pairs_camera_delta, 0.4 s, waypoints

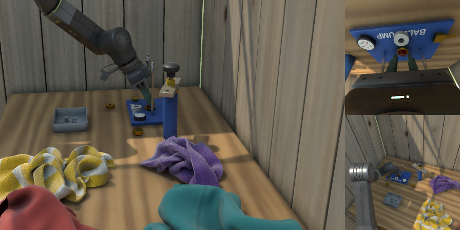R -71 -46 1563, 45 80 40, -17 -36 92, 27. Base. Camera 575, 2 -93 -37

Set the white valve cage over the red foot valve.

position x=-20 y=-17 z=-10 grip=+19 | base forward=+0 left=+0 turn_left=+0.0
